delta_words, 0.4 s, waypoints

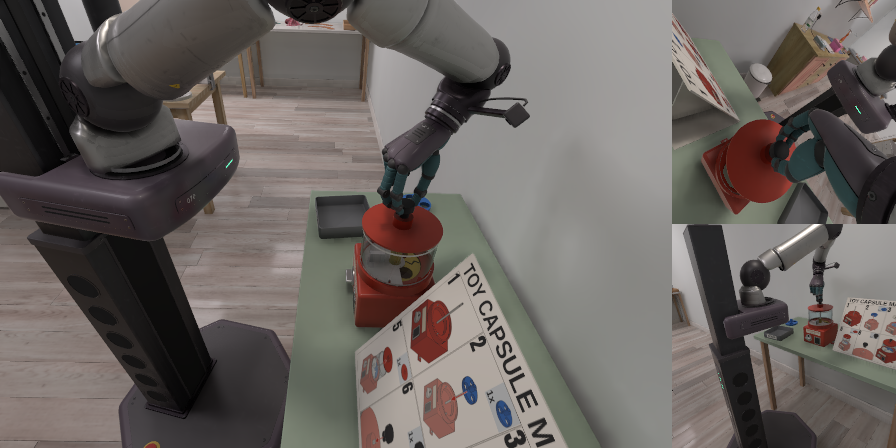R 130 313 467, 0 100 1, -88 0 -47, 22, tips 15 27 124, 24 65 126, 5 64 125, -10 43 56, -22 42 51. Base. Camera 1293, 2 61 79, 100 -3 0

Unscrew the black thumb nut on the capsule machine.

R right 2 up 1 ccw 57 tipright 1 close 15t503528490i498484495m500487495r500500500l501499500 B500500500
